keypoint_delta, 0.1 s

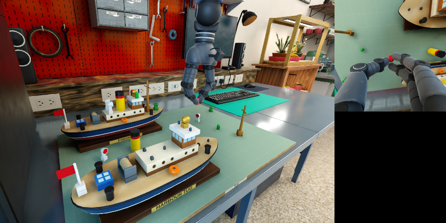R 109 161 553, -4 100 -5, -91 -6 -42, 0, tips 0 -13 176, 15 14 178, -15 6 176. Camera 1174, 1 36 93, 100 -3 0

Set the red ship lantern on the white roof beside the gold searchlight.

R475487436495500495502501502t500504499i500494498m500500500
